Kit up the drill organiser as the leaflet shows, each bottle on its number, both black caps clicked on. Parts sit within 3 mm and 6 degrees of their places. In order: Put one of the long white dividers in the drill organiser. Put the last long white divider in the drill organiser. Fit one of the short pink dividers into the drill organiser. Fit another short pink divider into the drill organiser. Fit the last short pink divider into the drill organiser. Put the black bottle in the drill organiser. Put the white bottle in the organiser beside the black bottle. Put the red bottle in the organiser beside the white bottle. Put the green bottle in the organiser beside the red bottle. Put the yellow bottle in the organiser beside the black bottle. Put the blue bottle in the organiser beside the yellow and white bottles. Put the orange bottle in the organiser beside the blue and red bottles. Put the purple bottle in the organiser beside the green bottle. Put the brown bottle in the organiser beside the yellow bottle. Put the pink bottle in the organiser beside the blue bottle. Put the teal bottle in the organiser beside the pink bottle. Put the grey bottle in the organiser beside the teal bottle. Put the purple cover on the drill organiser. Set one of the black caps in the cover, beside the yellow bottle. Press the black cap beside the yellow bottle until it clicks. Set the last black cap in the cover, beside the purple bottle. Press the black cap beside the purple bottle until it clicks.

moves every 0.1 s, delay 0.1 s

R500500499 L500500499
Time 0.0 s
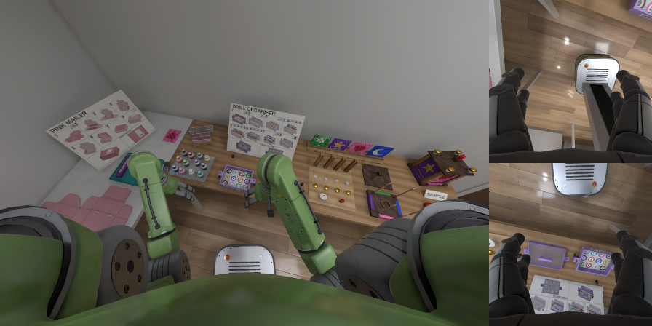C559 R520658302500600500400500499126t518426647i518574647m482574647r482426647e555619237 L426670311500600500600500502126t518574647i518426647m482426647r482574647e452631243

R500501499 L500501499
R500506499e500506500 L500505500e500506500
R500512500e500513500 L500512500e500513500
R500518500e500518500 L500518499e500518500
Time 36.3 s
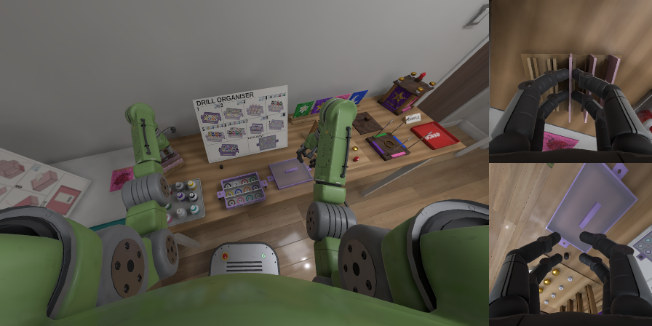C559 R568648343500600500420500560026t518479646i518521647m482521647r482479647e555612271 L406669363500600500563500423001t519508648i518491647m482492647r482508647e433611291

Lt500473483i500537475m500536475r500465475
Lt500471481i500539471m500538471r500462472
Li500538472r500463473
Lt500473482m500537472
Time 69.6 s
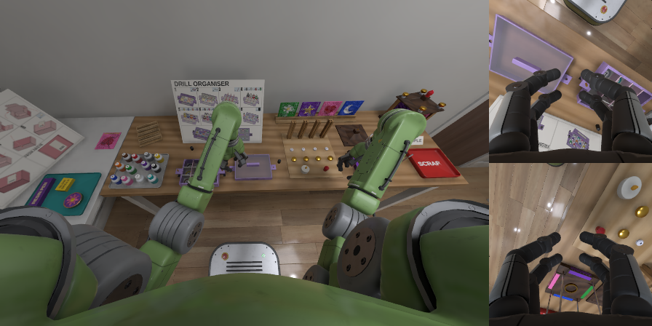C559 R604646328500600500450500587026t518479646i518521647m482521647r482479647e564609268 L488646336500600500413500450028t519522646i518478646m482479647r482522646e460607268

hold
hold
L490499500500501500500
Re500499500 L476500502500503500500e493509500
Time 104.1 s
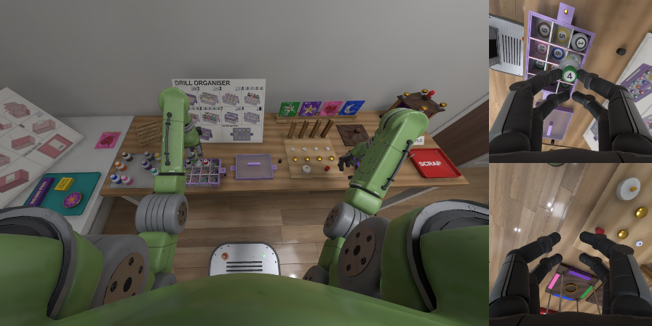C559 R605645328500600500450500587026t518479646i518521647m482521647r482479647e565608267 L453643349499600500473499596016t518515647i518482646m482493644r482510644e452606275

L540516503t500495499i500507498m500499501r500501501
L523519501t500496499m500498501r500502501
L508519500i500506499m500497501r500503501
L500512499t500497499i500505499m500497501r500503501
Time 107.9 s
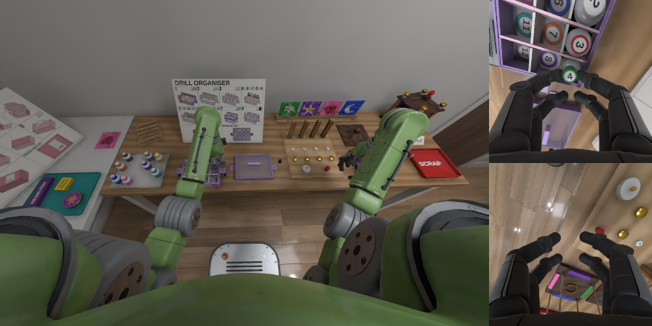C559 R605645328500600500450500587026t518479646i518521647m482521647r482479647e565608267 L470661351500600500473500596017t518515647i518482647m482489645r482514645e457616276

L499499499t500501500i500499500m500500499r500499500
Lt500502500i500498500m500499500r500501500
Lt500502499i500498500m500498500r500502500
Lt500503500i500497500m500497500r500504500
Lt500506500i500495500m500492501r500506501
Lt500504500i500498500m500491501r500506501
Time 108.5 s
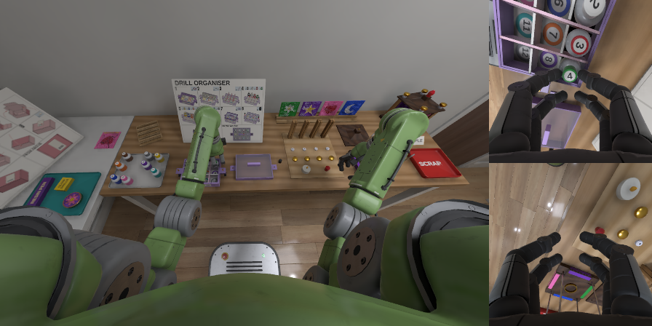C559 R605645328500600500450500587026t518479646i518521647m482521647r482479647e565608267 L470661351500600500473500596023t518518647i518479647m482488645r482515645e457616276

L499498500r500505501
L499492500i500501500
L498486499m500498500r500502500
L487484500500502500500
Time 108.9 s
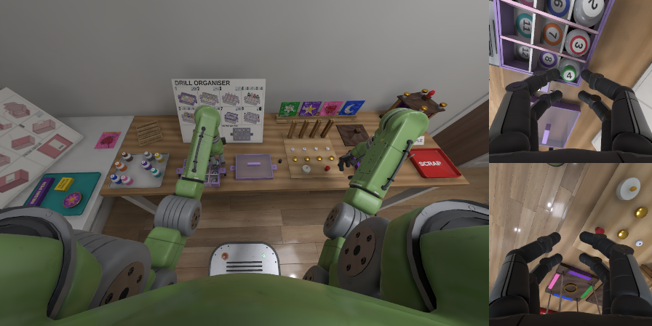C559 R605645328500600500450500587026t518479646i518521647m482521647r482479647e565608267 L470660351500600500472500596029t518522647i518477647m482480646r482521646e457615277

L471486502500503500500r500501500
L456491504500504500500
L447495505500505500500m500499501
L442498505500506500500
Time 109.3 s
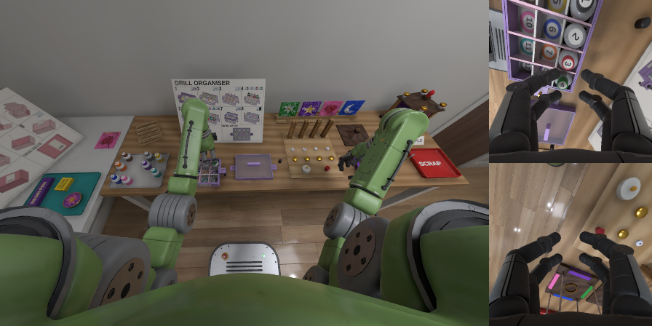C559 R605645328500600500450500587026t518479646i518521647m482521647r482479647e565608268 L459654352500600500476500597028t518522647i518478647m482479646r482522646e453612278

L441499506500507500500
L441500506500507501500
L442499505500507501500
L442499505500506501500
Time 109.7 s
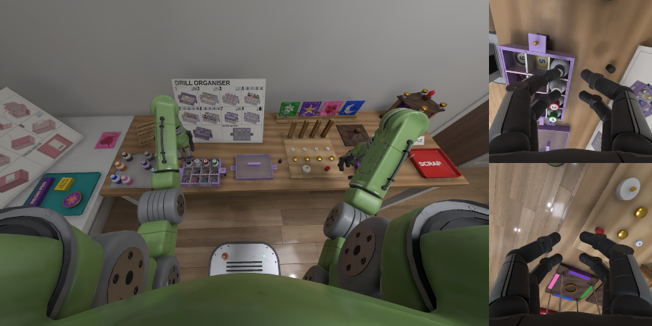C559 R605645328500600500450500587026t518479646i518521647m482521647r482479647e565608267 L434654355501600500486500599028t518522647i518478647m482478647r482522646e445612282

L443500505501506501500
L448501505501505501500
L457501504500504501500
L471505503500503501500
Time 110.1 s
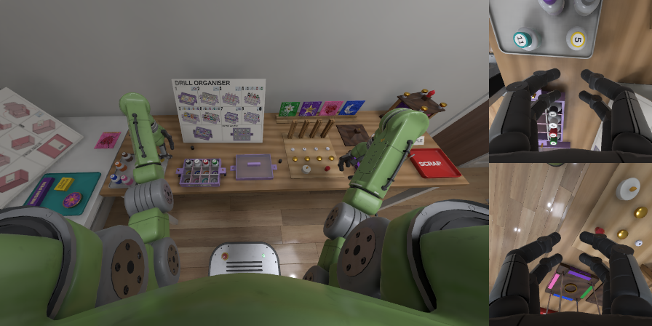C559 R605645328500600500450500587026t518479646i518521647m482521647r482479647e565608267 L410654357501600500495500600028t518522647i518478647m482478647r482522646e435612287

L484508501501502501500
L494506500
hold
L500499499
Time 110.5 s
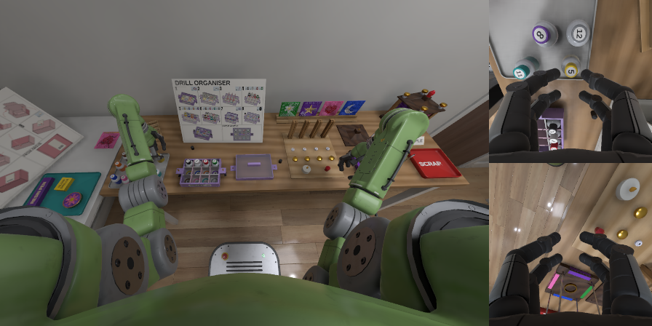C559 R605644328500600500450500587026t518479646i518521647m482521647r482479647e565608267 L401657358501600500498500600028t518522647i518478647m482478647r482522646e431613289

hold
L500500499
L501504499
L502509499
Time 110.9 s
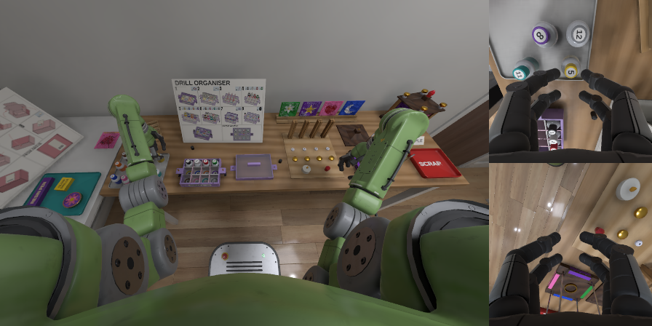C559 R605645328500600500450500587026t518479646i518521647m482521647r482479647e565608267 L401657358500600500498500600028t518522647i518478647m482478647r482522646e431613289

L502510499
L501508499
L500504500
L500501499
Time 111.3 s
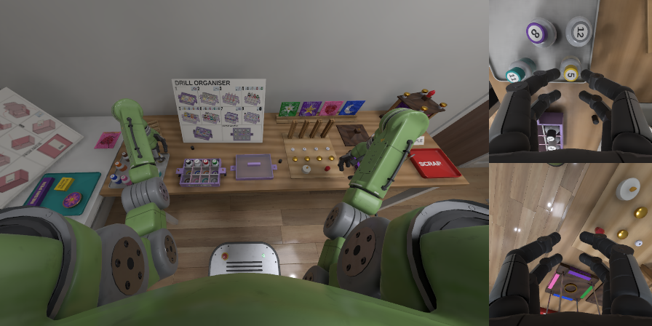C559 R605645328500600500450500587026t518479646i518521647m482521647r482479647e565608267 L402661358500600500498500600028t518522647i518478647m482478647r482522646e431615289

hold
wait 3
L500500499t500494500i500506500m500506500r500495501
L500501499r500495501
Lt500494500i500506500m500506500r500495500
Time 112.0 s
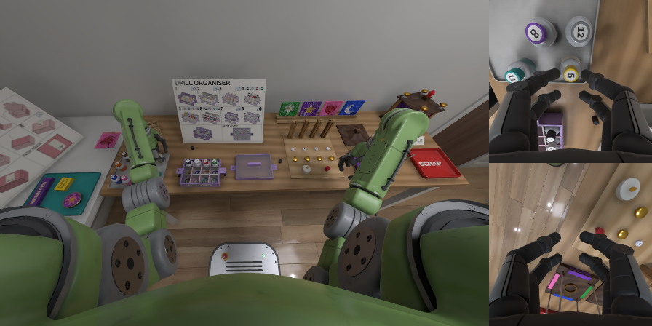C559 R605645328500600500450500587026t518479646i518521647m482521647r482479647e565608267 L402661358500600500498500600026t518521647i518478647m482478647r482521647e431615289

Lt500496498i500505498m500505498r500495498
Lt500488495i500515494m500515494r500485494
Lt500482491i500525488m500523488r500476488
Lt500481491i500526487m500522489r500478489
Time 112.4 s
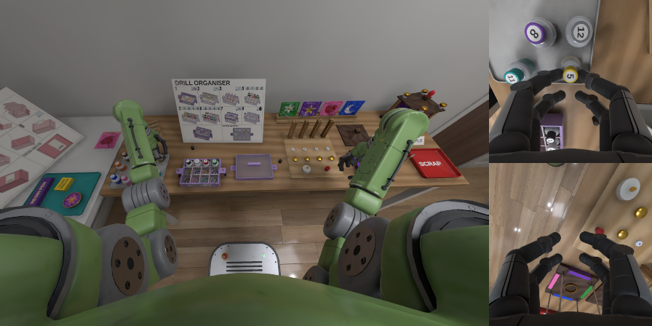C559 R605645328500600500450500587026t518479646i518521647m482521647r482479647e565608267 L402661358500600500498500600017t518516646i518483646m482487645r482513645e431616289

Lt500483492i500525488m500513493r500486493
Lt500484493i500524489m500512494r500488494
Lm500511495
Lt500485494i500523490r500489495
L501498499
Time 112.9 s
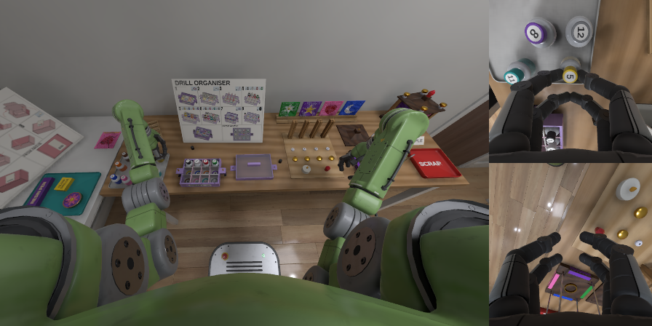C559 R605645328500600500450500587026t518479646i518521647m482521647r482479647e565608267 L402662358500600500498500600015t518514646i518484646m482494642r482506642e431616289

Lm500511495
Lt500485494i500521491m500510496r500490496
L500500499t500486494i500520491m500509496r500491496
Lt500487494i500519492m500508496r500492496
L500495499t500488495i500517493m500506497r500494497
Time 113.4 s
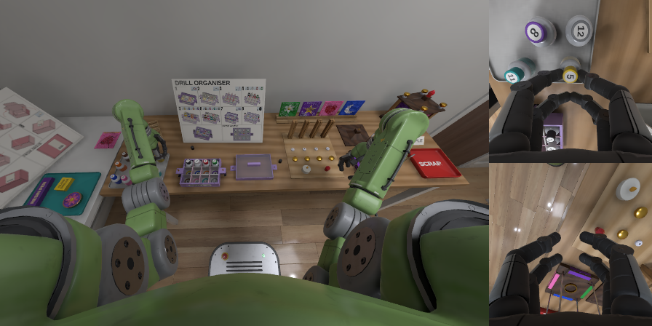C559 R605645328500600500450500587026t518479646i518521647m482521647r482479647e565608267 L402661358500600500498500600015t518515646i518484646m482494643r482506643e432616289

L501487499500501500500t500489495
L508481494500506500500i500516494m500505498
L520478487500513500500r500495498
L532479479500520500500i500517493m500506497r500494497
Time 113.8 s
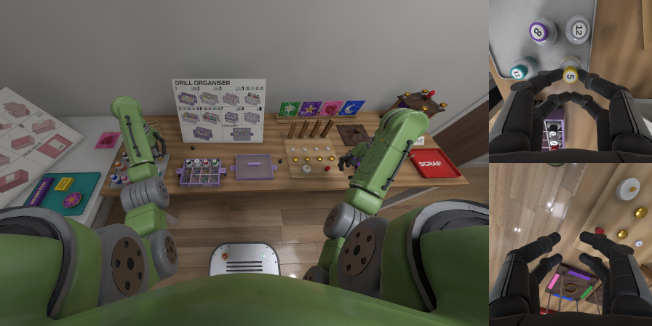C559 R605644328500600500450500587026t518479646i518521647m482521647r482479647e565608267 L403657357500600500501500600015t518515646i518484646m482494643r482506643e432614288

L543482473500525500500
L549486469500529500500
L551488468499531500500t500488495i500518493m500507497r500493497
L548492470499529499500
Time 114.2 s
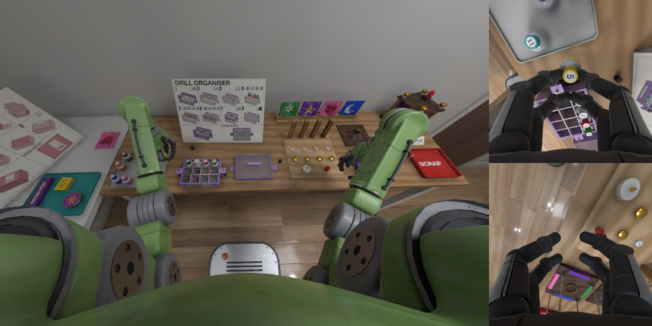C559 R605645328500600500450500587026t518479646i518521647m482521647r482479647e565607267 L420649347499600501536499593015t518515646i518484646m482494643r482506643e441614277

L542499474499524499500
L530507480499518499500
L517514489499511499500
L507514495499505499500
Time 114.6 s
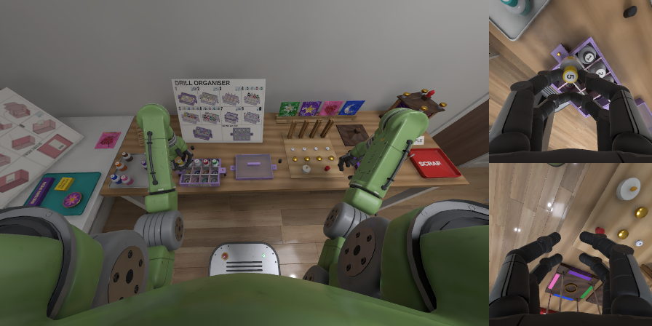C559 R605645328500600500450500587026t518479646i518521647m482521647r482479647e565608268 L437648337499600501566500575015t518515646i518484646m482494643r482506643e448615265

L501508498
hold
hold
hold
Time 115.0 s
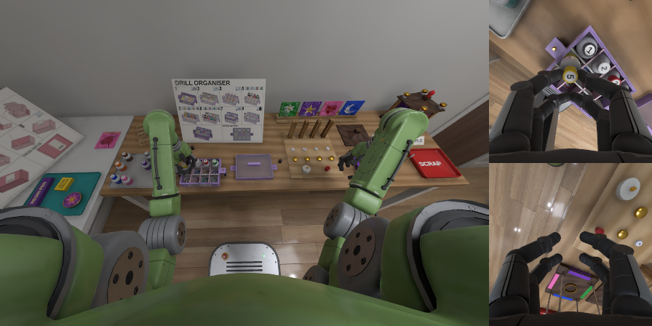C559 R605645328500600500450500587026t518479646i518521647m482521647r482479647e565608267 L439652336500600500570500572015t518515646i518484646m482494643r482506643e448618264

L500500499
L500501500
L500503500
L500504500
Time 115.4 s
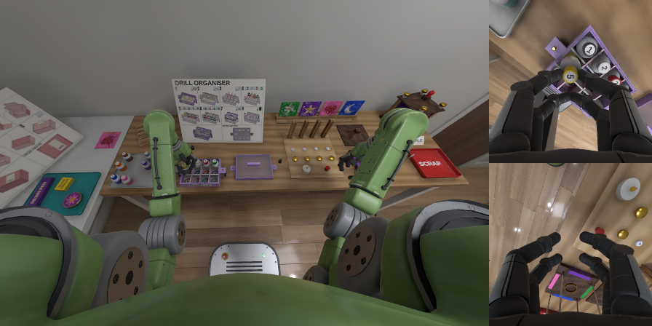C559 R605645328500600500450500587026t518479646i518521647m482521647r482479647e565608268 L439653336500600500569500572015t518515646i518484646m482494643r482506643e448618264

L500505499
L500505499
L500505499
L499505499
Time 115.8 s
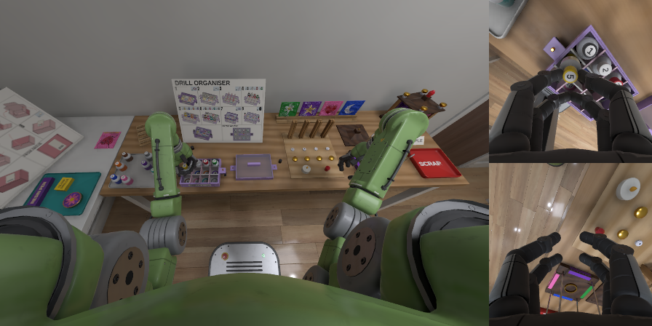C559 R605645328500600500450500587026t518479646i518521647m482521647r482479647e565608268 L439655336500600500569500572015t518515646i518484646m482494643r482506643e448620264

L499505499
L500505499
L500505499
L500505499
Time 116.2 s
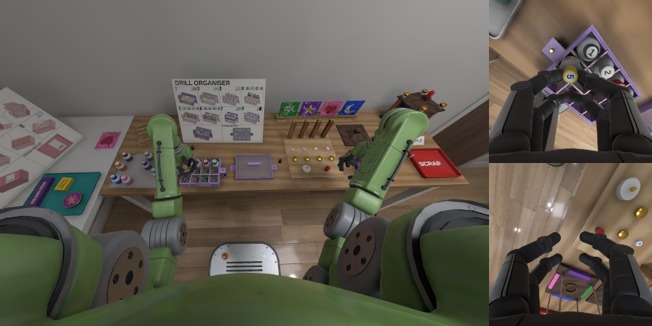C559 R605645328500600500450500587026t518479646i518521647m482521647r482479647e565608268 L439657336500600500569500572015t518515646i518484646m482494643r482506643e448621264

L499505499
L499505499
L500504499
L500504499
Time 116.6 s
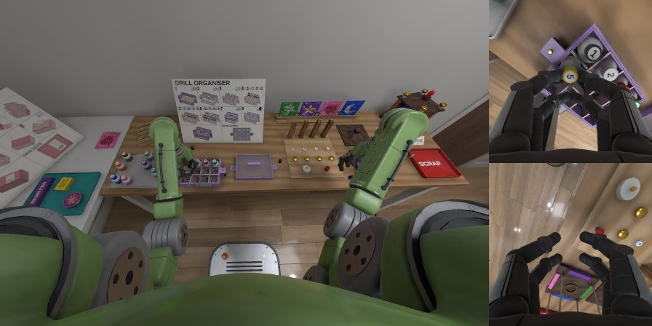C559 R605645328500600500450500587026t518479646i518521647m482521647r482479647e565608268 L439660336500600500570500572015t518515646i518484646m482494643r482506643e448623264

L500503499
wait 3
Lt500494498i500509497m500503499r500496499
L499499499t500501500i500501500m500501500r500499500
Li500499500m500499500r500501500
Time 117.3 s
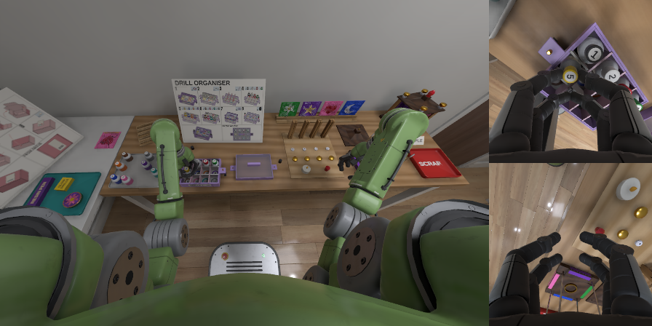C559 R605645328500600500450500587026t518479646i518521647m482521647r482479647e565608268 L439661336500600500569500572016t518515646i518483646m482494643r482506643e449624264

Lt500501500i500498500m500498500r500502500
L500499499t500501500i500498500m500498500r500502500
Lt500502500i500498500m500497500r500503500
Lt500505500i500496500m500491502r500509502
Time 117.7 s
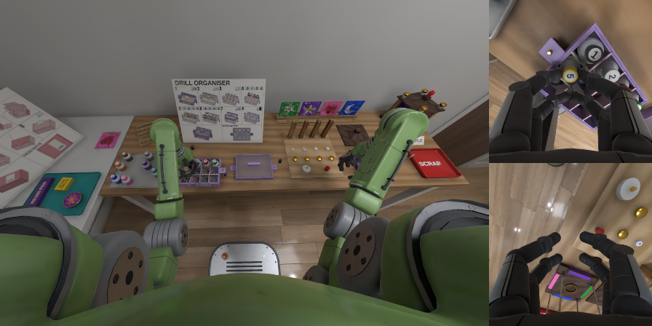C559 R605645328500600500450500587026t518479646i518521647m482521647r482479647e565608268 L439661336500600500569500572021t518518647i518481647m482492643r482509643e448624264

Lt500504500i500497500m500489502r500510502
L500496499m500490502r500510502
L499488499500499500500m500493502
L494482499499495499500r500504501
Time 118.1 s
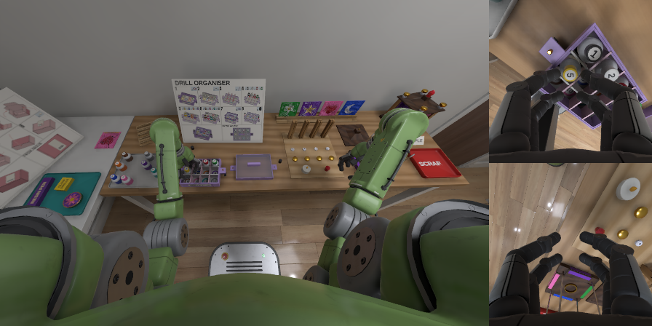C559 R605645328500600500450500587026t518479646i518521647m482521647r482479647e565608268 L439660336500600500569500572028t518522647i518478647m482481645r482519645e449624264

L480480499498487497500
L466482498496479495500
L455488498496473493500m500499500
L450495498496469492500
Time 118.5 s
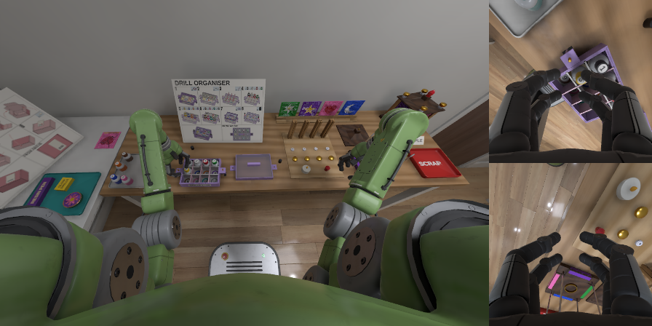C559 R605645328500600500450500587026t518479646i518521647m482521647r482479647e565608268 L429652335506600497551500586028t518522647i518478647m482479646r482521646e445615266

L450498497497468492500
L452499497498469492500
L453500497500469492500
L454499496501468492500
